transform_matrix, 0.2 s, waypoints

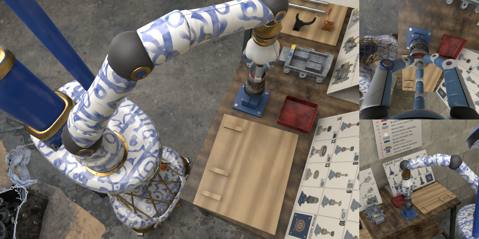R 378 454 200, 2 0 -100, 99 -17 2, 23, tips 0 -19 146, 18 8 146, -16 11 146. Base. Camera 511 -13 919, -32 27 -91, 83 55 -13
matrix: 0.166 0.986 0.023 0.378 0.986 -0.166 0.005 0.454 0.009 0.022 -1.000 0.200; gripper: 0.023; thumb: 0.000 -0.019 0.146; index: 0.018 0.008 0.146; middle: -0.016 0.011 0.146
base: 0.000 0.000 0.000

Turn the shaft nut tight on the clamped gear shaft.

matrix: 0.446 0.895 0.025 0.378 0.895 -0.446 0.004 0.454 0.014 0.021 -1.000 0.201; gripper: 0.009; thumb: 0.000 0.006 0.132; index: -0.014 -0.008 0.123; middle: 0.014 -0.009 0.122
